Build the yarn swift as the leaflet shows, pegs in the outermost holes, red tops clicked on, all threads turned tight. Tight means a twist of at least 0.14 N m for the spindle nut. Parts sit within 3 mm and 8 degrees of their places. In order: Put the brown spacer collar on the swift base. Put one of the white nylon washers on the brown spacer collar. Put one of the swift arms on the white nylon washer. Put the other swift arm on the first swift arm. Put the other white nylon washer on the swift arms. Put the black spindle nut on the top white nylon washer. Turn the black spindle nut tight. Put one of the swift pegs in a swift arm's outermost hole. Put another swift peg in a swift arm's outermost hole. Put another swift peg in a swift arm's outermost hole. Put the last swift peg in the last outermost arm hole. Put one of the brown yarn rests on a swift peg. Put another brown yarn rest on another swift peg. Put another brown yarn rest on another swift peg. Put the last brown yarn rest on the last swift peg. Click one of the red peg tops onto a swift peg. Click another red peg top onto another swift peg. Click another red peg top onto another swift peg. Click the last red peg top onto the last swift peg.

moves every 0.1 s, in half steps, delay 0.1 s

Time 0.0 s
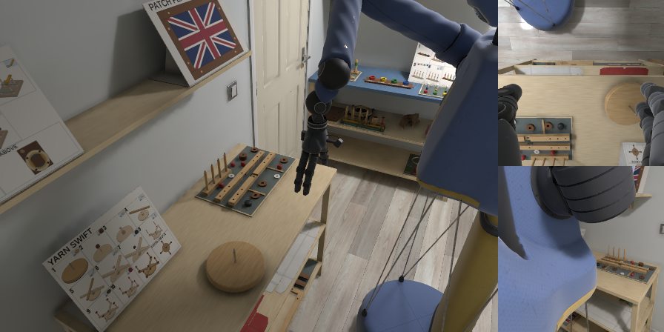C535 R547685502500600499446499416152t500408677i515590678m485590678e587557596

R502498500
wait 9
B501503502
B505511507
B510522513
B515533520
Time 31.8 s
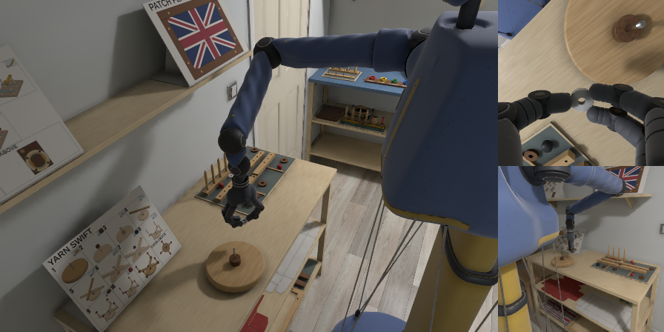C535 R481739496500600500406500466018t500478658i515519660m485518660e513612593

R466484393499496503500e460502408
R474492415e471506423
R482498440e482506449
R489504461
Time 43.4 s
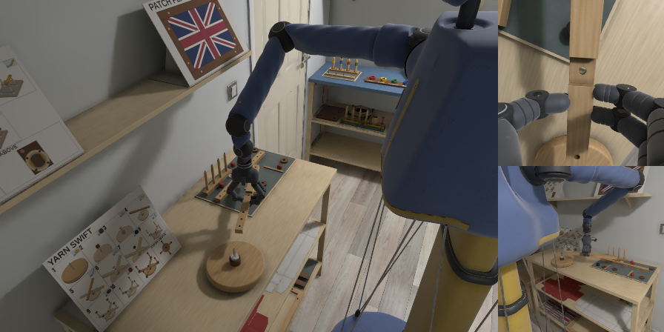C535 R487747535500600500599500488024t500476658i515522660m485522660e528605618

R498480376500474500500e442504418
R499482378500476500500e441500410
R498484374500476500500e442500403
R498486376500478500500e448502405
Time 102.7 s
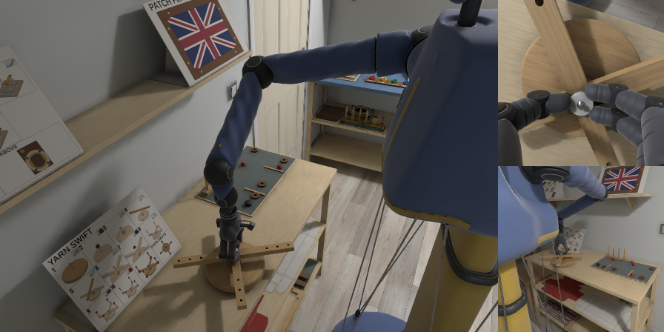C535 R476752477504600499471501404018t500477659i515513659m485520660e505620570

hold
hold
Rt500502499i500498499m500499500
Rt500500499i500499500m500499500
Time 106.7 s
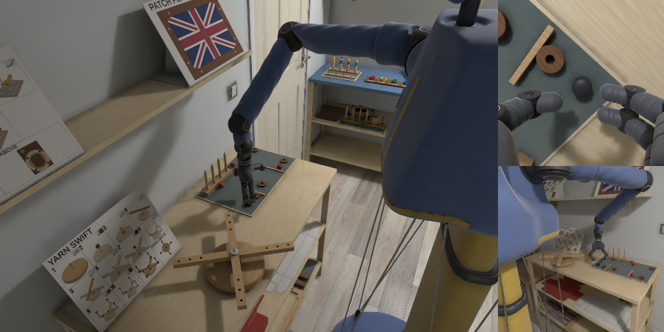C535 R487760565500600499514499401042t500467658i515531660m485531660e541607632

R501518497
R501538497e502544495
R503546497e514562503
R502538499e511552500
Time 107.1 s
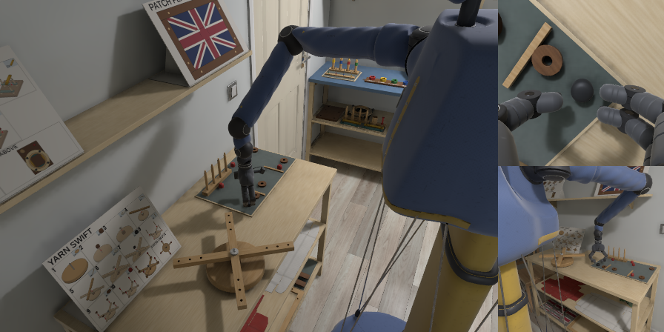C535 R487766565501600499514499401042t500467658i515531660m485531660e542614631

R502528499e505532498
R501516497
R503510497501500502500
Rt500507500i500495500m500496500
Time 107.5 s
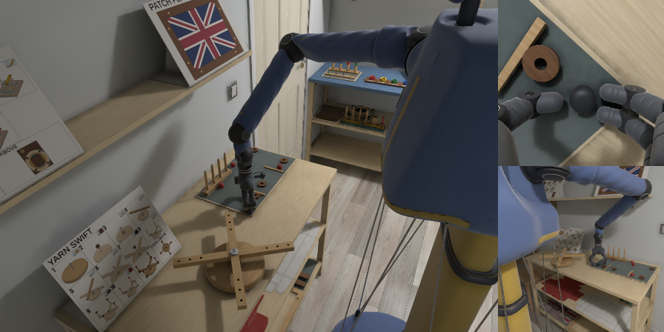C535 R487771565500600500514500401042t500467658i515531660m485531660e543618631

R501500497t500508500m500495500
Ri500495500m500495500
Ri500495500m500495500
Ri500495500m500495500
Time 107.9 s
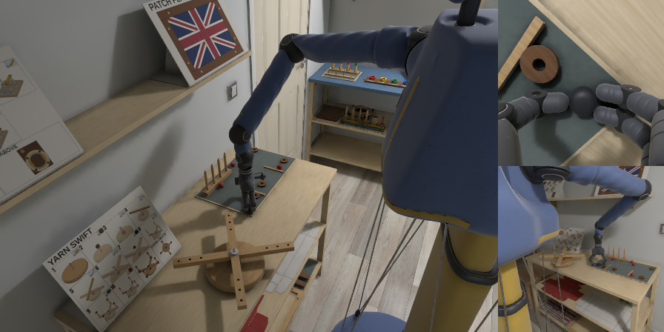C535 R487772565500600500514500401028t500475659i515525660m485525660e543619631

Rt500501500i500495500m500495500
Rt500497500i500499500m500495500
Rm500498500
Rt500503498i500497498m500498498
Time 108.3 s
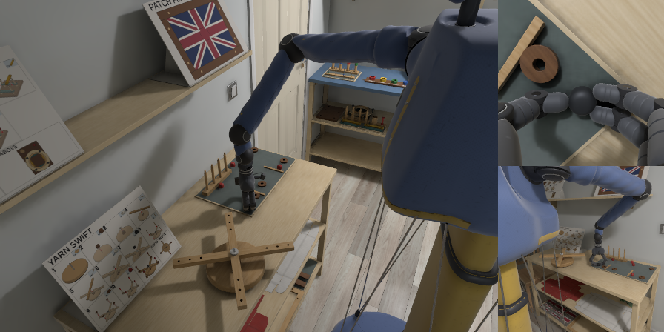C535 R487772565500600500514500401028t500472659i515523661m485521660e543619631

Rt500509496i500493497m500496497
Rt500507498i500494498m500496498
Rt500506498i500495498m500495498
Ri500494498
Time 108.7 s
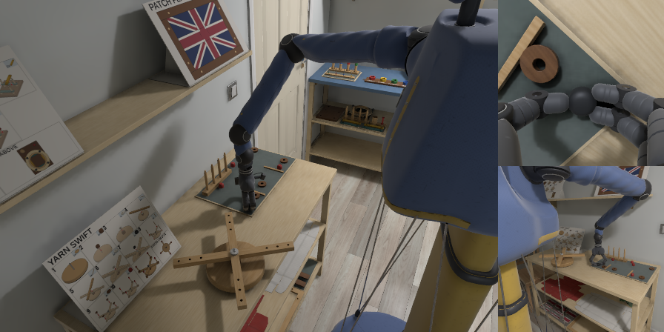C535 R487772565500600500514500401024t500475658i515522660m485521659e543619631

Rt500507498i500493498m500493498
hold
R501496497t500507497i500493497
R501488497
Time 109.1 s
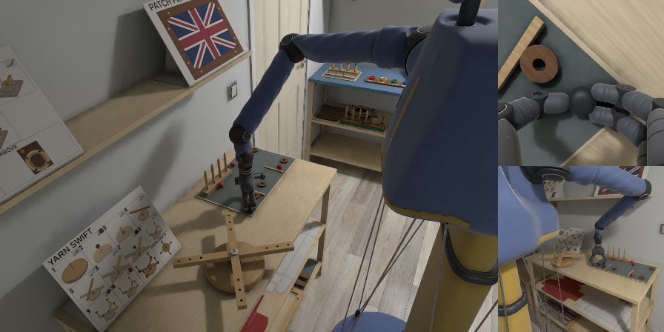C535 R487771565500600500514500401023t500475658i515521660m485521660e543619631

R501480497
R501468493500498500500
R499458483502490499500
R496450460502466499500
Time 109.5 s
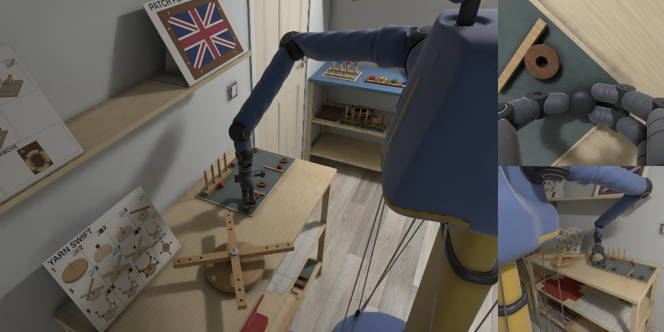C535 R487766564500600500517500401023t500475658i515521660m485521660e542615632

R494446437500440500500t500507497i500492497m500493497e460456469
R492448423499418498500t500508497e448448455
R492452416499406498500t500509496i500491496m500492496e444450446
R493460418500400500500t500510496i500490495m500491496e443452440
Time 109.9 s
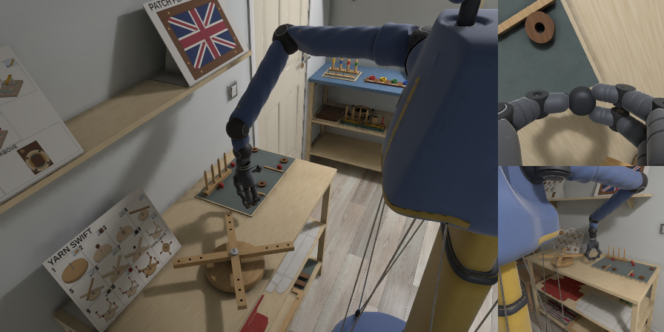C535 R485755547500600500572500431023t500476658i515521660m485521660e532605623

R494464426500398500500
R494468431499398498500
R493468433499398498500
R493472433500400500500
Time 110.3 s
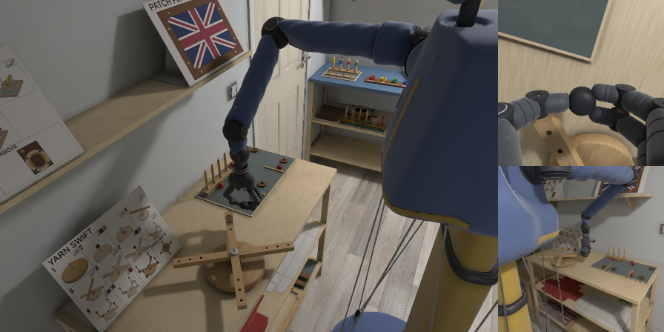C535 R483749533500600500600500498023t500476658i515521660m485521660e522596611

R493472433500400500500e458454433
R495476434500400500500e457450427
R493474433499400498500e462450429
R493476433499398498500e465456424
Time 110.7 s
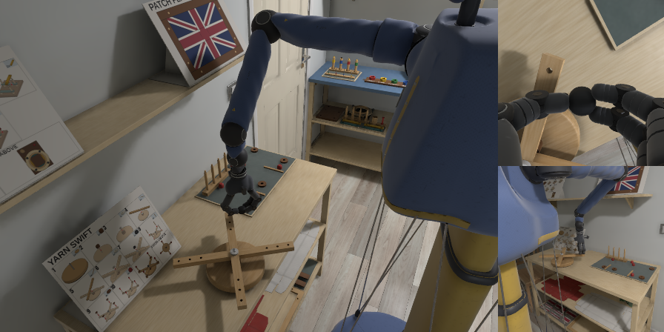C535 R481744520500600500576500565023t500476658i515521660m485521660e513585596

R495478434499398498500e468460422
R493472433498398501500e472456425
R494476431498398501500e474458420
R492476427500398500500e474458411
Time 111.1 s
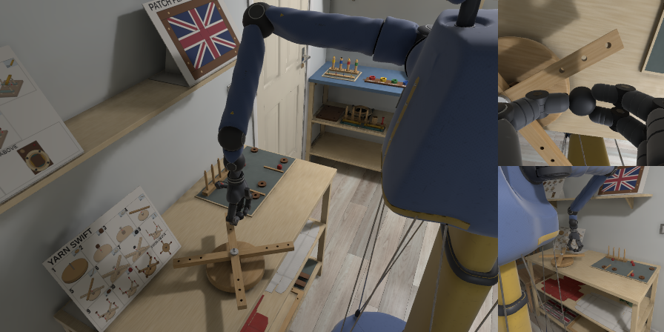C535 R480740506500600500512500599023t500476658i515521660m485521660e507575579

R495480424500400500500e478462409
R490476417500400500500e480456400
R491478414499402498500e484468402
R492484416499412498500e487502440
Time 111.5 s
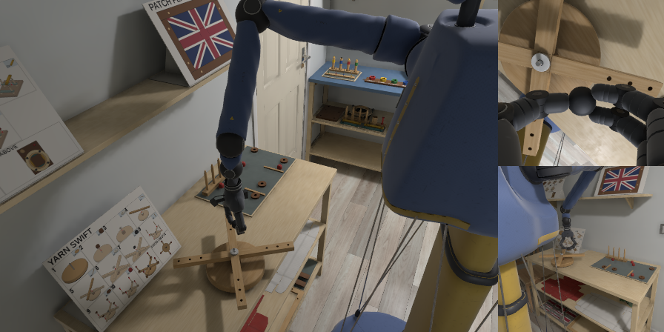C535 R478736491500600500451500587023t500476658i515521660m485521660e502566558

R495490424500428500500e489540479
R497498443500450500500e490538482
R497506462500470500500e493520479
R498504481498486501500
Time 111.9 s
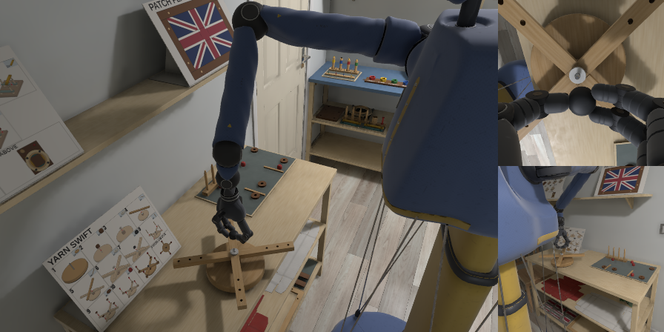C535 R477736479500600500421500561023t500476658i515521660m485521660e500572552

hold
hold
R501498497
R500502496
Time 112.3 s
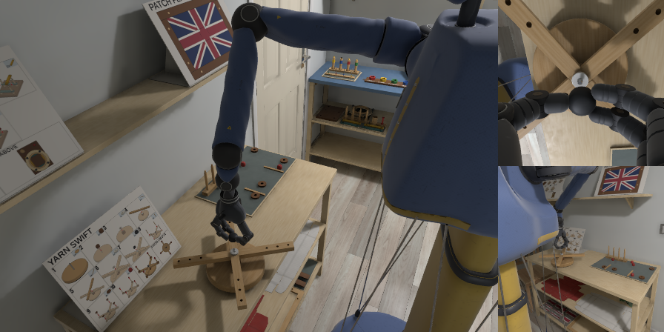C535 R477736478500600499420500560023t500476658i515521660m485521660e500572552

R500518491
R500534485
R500540485
R500534489
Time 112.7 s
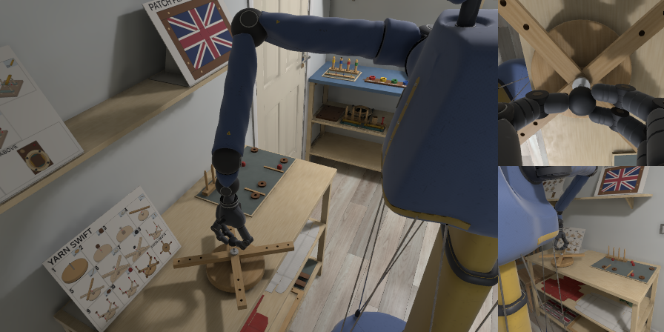C535 R476743476500600500420500560023t500476658i515521660m485521660e499577549

R502522495
R504512498
hold
hold
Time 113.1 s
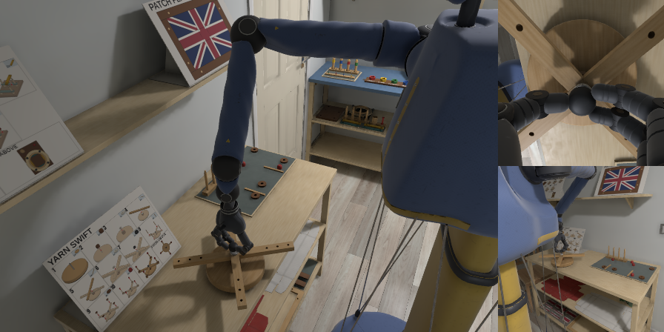C535 R476746476500600499420500560023t500476658i515521660m485521660e498580549

hold
R502500499
R503504501
R503506501
R503508501
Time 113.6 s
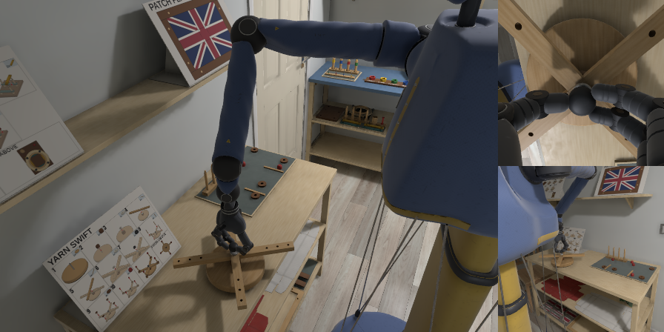C535 R476747477500600499420500560023t500476658i515521660m485521660e498581549

R502508499
R501508497
hold
hold
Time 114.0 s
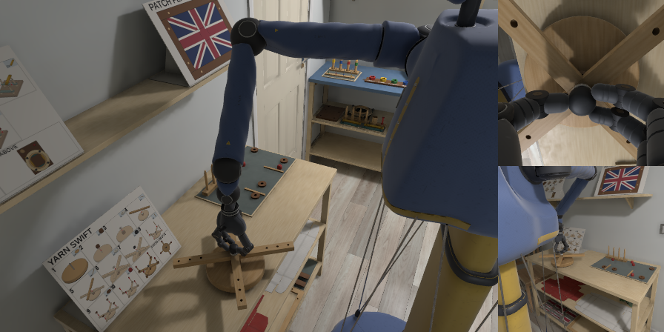C535 R476749477500600499420500560023t500476658i515521660m485521660e498582549

hold
R503500497502542499500
R503500497502588499500
R503500497500610500500
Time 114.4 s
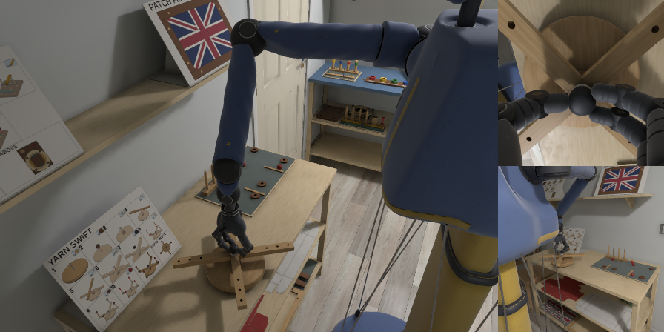C535 R476749477500600500441500581023t500476658i515521660m485521660e499586552

R503500497500612500500e505556541
R505500498501612502500
R505500498501610502500
R505502498500610500500
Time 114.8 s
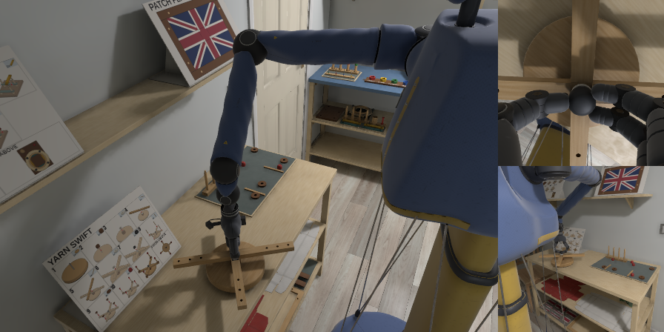C535 R476749477499600500517500599023t500475658i515521660m485521660e500597561

R505502498500606500500
R507500497500606500500e510556522
R507500497500606500500e510548524
R507502497500606500500
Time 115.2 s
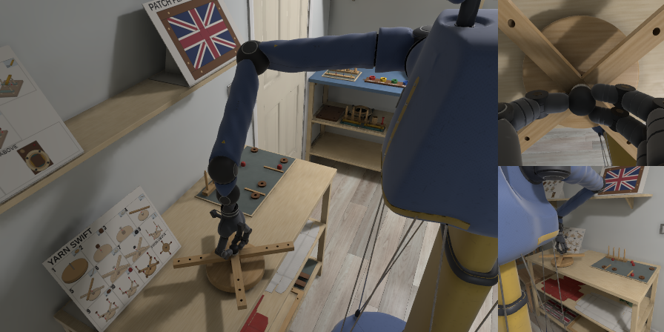C535 R476748477500600500574500567023t500475658i515521660m485520660e502607567

R509502496501606502500
R508502494501606502500
R508502494500606500500
R508502494500606500500e513546514
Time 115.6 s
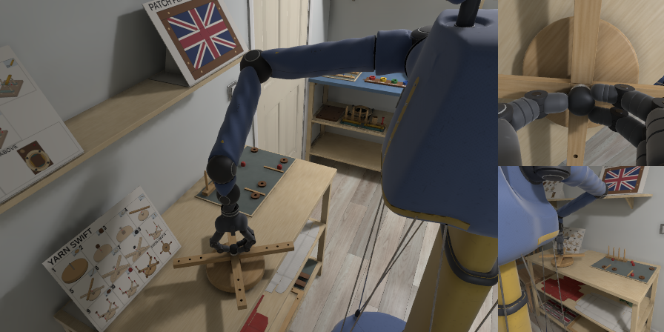C535 R476749477500600500600500497023t500474658i515520660m485519660e505618571

R508502494503606501500
R508500494503606501500
R508502494500606500500
R508502494500606500500
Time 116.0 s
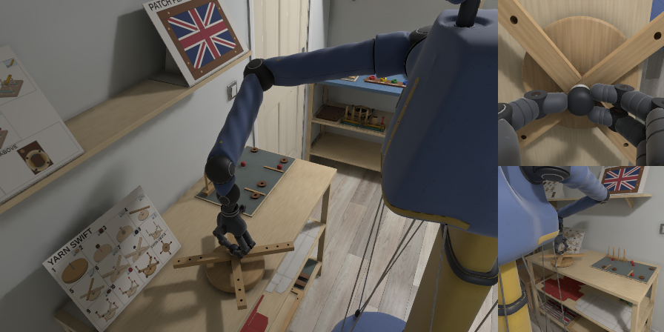C535 R476749477500600500570500429023t500474658i515520659m485519659e508627574

R508502494503604501500e512540503
R508502494503602501500e511536500
R508502494503602501500e512536501
R508502494501600502500
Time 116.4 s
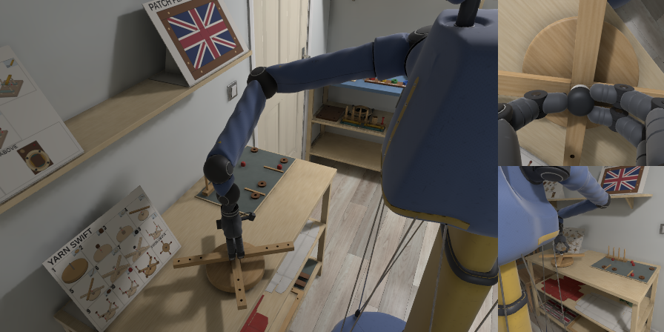C535 R476749477500600500503500400023t500474658i515520659m485519660e510634575

R508502494500600500500
R508502494502600499500
R508502494502602499500
R508502492503602501500e511530495
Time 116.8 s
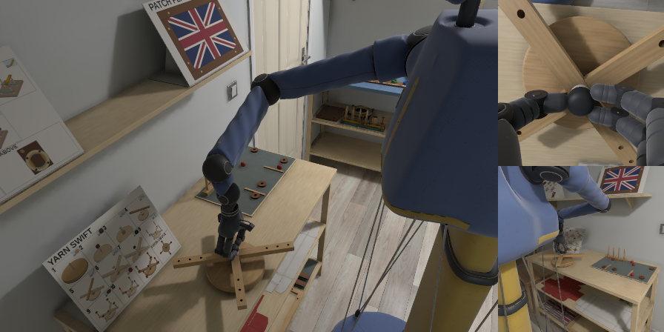C535 R476748477500600499436500423023t500475658i515520660m485520660e513642575

R508502492503600501500e511528495
R508502492502586499500e508524494
R508502492502550499500
hold
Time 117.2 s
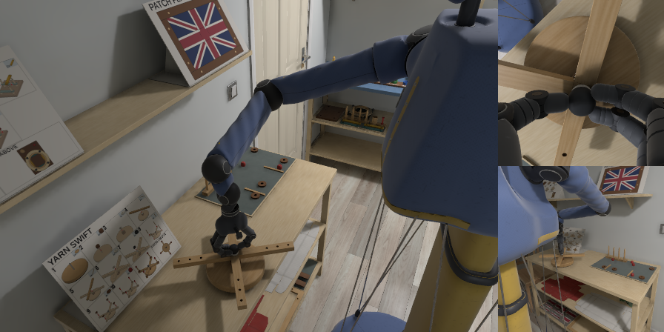C535 R476748477500600500402500478023t500475658i515521660m485521660e515645575

hold
Rt500508497i500491496m500492497e497496499
Rt500503499i500496499m500497499e493486499
R508502492499496498500t500499500i500501500m500501500e488474499
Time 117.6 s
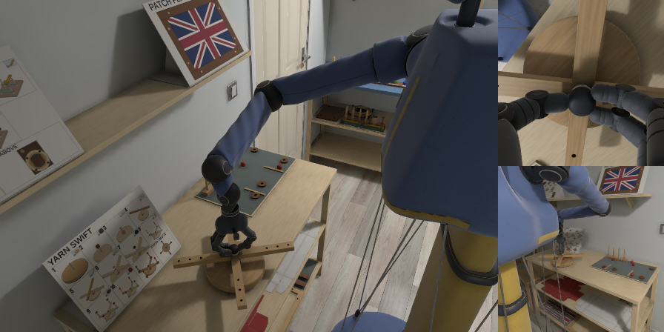C535 R476748477499600500402499480023t500475658i515521660m485521660e514645575

R506502493499494498500t500498500i500502500m500502500e490478498
R507500495500488500500t500496500i500503500m500502500e499500498
R505500496500476500500t500495500i500504500m500503500e502506499
R505500496500446500500t500497500i500505500m500505500
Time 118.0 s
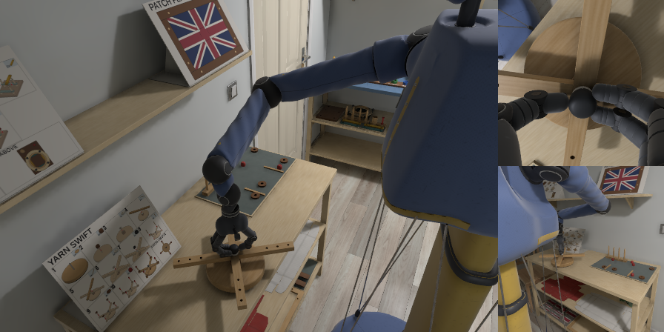C535 R476749477500600500404500472030t500472658i515524660m485525660e514642575

R503498497500416500500
R503498497500400500500m500503499
R499496498499396498500
R499496498499396498500m500499500e487466495
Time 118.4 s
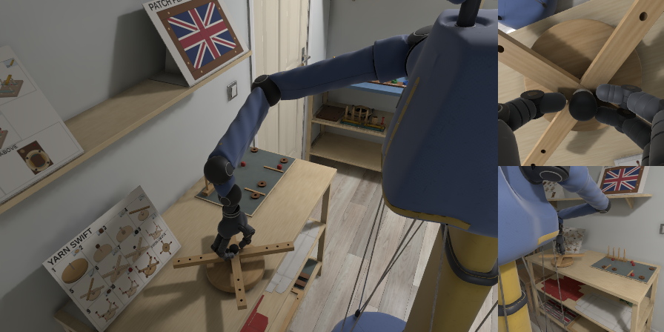C535 R477749477500600500434500425035t500470658i515527660m485529660e511637575

R501498497499396498500m500499500
R500498500500398500500
R502498499500398500500e487462495
R499496498500398500500
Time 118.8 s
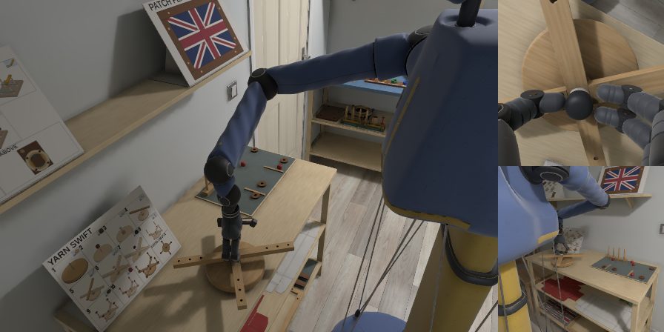C535 R477749477500600500503500400035t500470658i515528660m485528660e509630574

R501496497499398498500
R501496497499398498500
R501498497499398498500e488458492
R498498496498398501500t500501500
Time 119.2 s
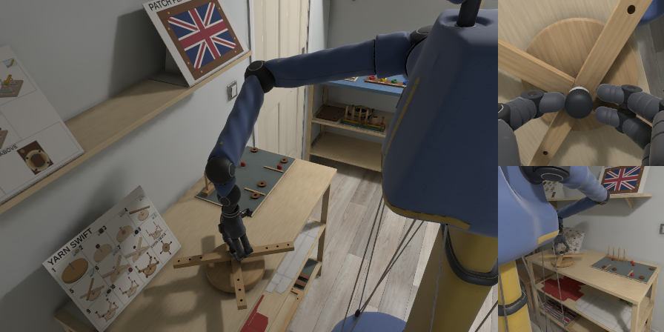C535 R476749477500600500576500435036t500470659i515528660m485528660e506621571

R500498496500398500500
R501496497500396500500e488456483
R501496497499394498500
R501496497499392498500
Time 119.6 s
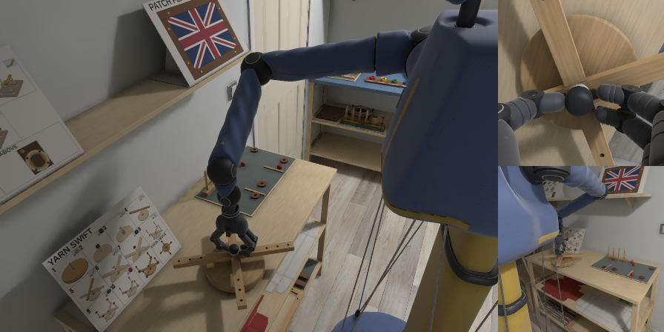C535 R476749477500600500600500495035t500470659i515528660m485528660e503612568

R502498499500392500500e489452481
R502496499498392501500
R501496497499394498500
R501498497499396498500e490450467
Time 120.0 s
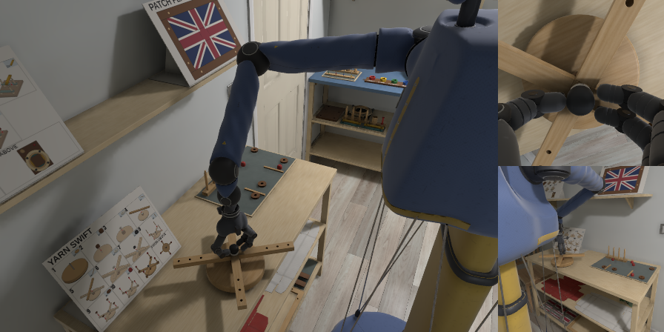C535 R477749477500600500574500567035t500471659i515528660m485528660e501602563

R501498497500394500500
R501496497500392500500
R501496497499392498500
R501496497499392498500
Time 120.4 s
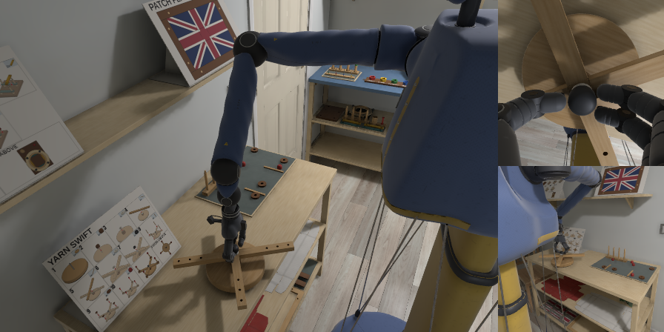C535 R477749476500600500496500600035t500471659i515528660m485528660e499591555

R502496499500390500500
R502498499500390500500e496452451
R501496497499390498500
R499496498499396498500t500504500i500496500m500496500
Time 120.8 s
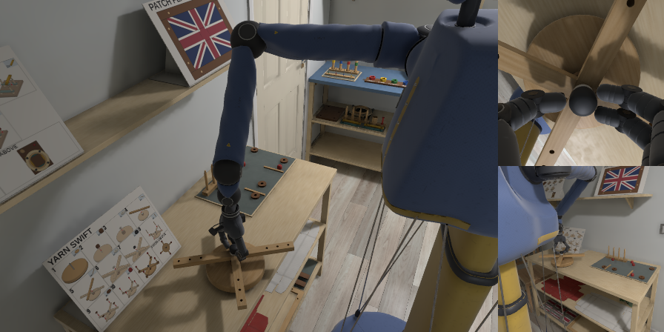C535 R477749477500600500433500574035t500471659i515528660m485528660e498580545

R501498497499430498500t500505500i500495500m500495500
R502498499500468500500e500502500
R502498499500490500500t500503500i500495500m500495500e500520524
R500498500500496500500t500498500i500495500m500501500e500522524
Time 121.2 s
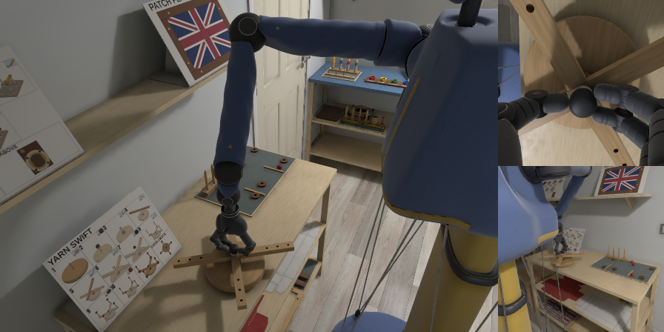C535 R477749477500600500408500539026t500475659i515523660m485524660e498578543

R502498499500498500500i500495500m500501500
R501498497500506500500t500500499i500500499m500499500
R503498497500544500500t500506497i500496498m500494498
R503498497501584502500t500511495i500493496m500490496
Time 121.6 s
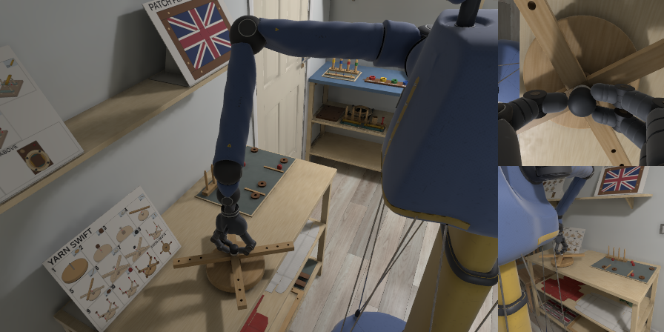C535 R476749477500600500409500542027t500473659i515521660m485524660e498581546

R504498498501606502500t500508497i500494498m500492497
R504498500501610502500t500508497i500493497m500491497
R506500499500610500500t500509496i500491496m500490496
R506500499500610500500t500511495i500490495m500489495
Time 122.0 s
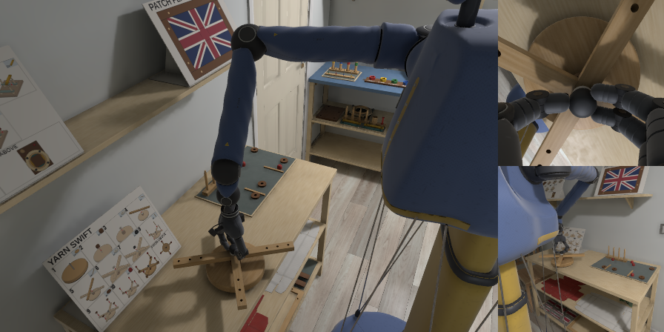C535 R476749476500600500462500592023t500476658i515520660m485523660e499592556

R508500499500610500500t500513493i500488494m500488494e508558538
R507500497500608500500t500514493m500487494e508552527
R509498496500608500500e509554531
R509498496501606502500m500488494e511554530
